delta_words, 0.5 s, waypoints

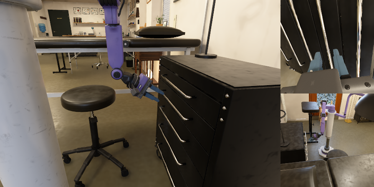R 86 262 640, 84 53 13, 53 -85 8, 29. Camera 346, 0 37 93, 100 0 0

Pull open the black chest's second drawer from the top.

R right 61 down 37 away 10 tipaway 0
